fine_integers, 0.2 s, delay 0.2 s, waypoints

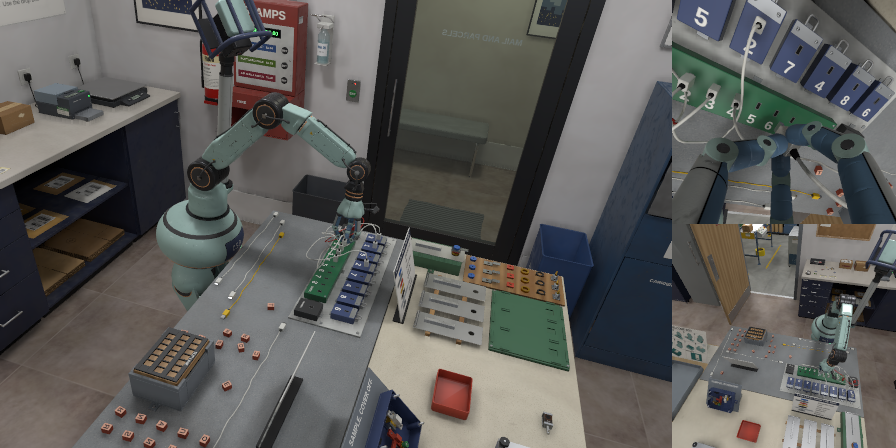R 550 -66 1053, -4 -20 -98, 0 -98 20, 5, tips 0 -5 142, 13 3 145, -12 3 145. Base. Camera 877 -1500 2023, -21 82 -53, 95 29 8
54998,-6581,105253,29383,-42,-536,461,0,-480,14200,1326,286,14494,-1209,339,14501,0,0,0

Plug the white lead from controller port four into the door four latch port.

58790,-10051,104104,27892,-68,-619,1238,0,321,13700,-1869,-618,12194,1878,-592,12298,-28,-4,0
